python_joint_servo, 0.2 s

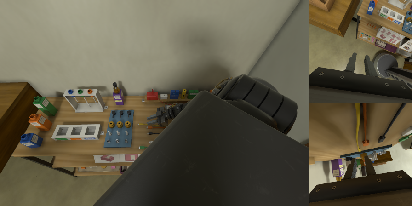R joints 5 58 -61 86 7 17 -138, 415 -351 51, 62 60 -50, -69 72 0, 25. L joints 76 89 -77 105 -61 11 71, 454 534 357, 40 -30 -87, -60 -80 0, 25. Torso joints 906. Base. Head -48 53. Camera 100 -55 814, 40 -45 -80, -74 -67 0
right.servo_j([0.095, 1.020, -1.067, 1.498, 0.125, 0.291, -2.405])
right.gripper.move(0.025)
left.servo_j([1.328, 1.560, -1.343, 1.828, -1.069, 0.183, 1.234])
left.gripper.move(0.025)
torso.move(0.906)
base.move(0.000, 0.000, 0.000)
head.move(-0.837, 0.927)

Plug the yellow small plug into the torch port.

right.servo_j([0.108, 1.002, -1.070, 1.481, 0.116, 0.289, -2.409])
right.gripper.move(0.019)
left.servo_j([1.328, 1.560, -1.343, 1.827, -1.070, 0.184, 1.234])
head.move(-0.836, 0.927)
